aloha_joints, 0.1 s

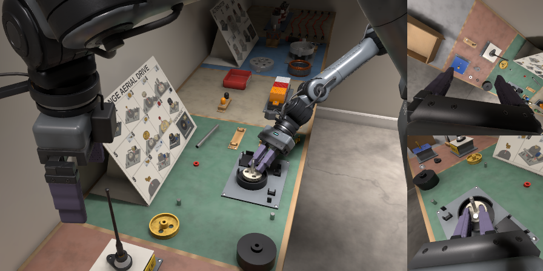R joints 25 74 -66 121 -13 -1 -130, 399 -179 50, 41 71 -57, 86 -51 0, 21. L joints 145 -9 128 85 71 49 43, 525 392 436, 11 -5 -99, 33 -94 8, 94. Torso joints 537. Base. Camera 259 680 750, 28 -78 -57, -95 -33 -1
[2.523, -0.153, 2.233, 1.483, 1.239, 0.853, 0.748, 1.00, 0.436, 1.285, -1.150, 2.110, -0.233, -0.019, -2.264, 0.22, 0.537, 0.000, 0.000, 0.000]

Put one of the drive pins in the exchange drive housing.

[2.523, -0.153, 2.234, 1.483, 1.239, 0.853, 0.749, 1.00, 0.442, 1.295, -1.145, 2.124, -0.241, -0.023, -2.253, 0.27, 0.537, 0.000, 0.000, 0.000]
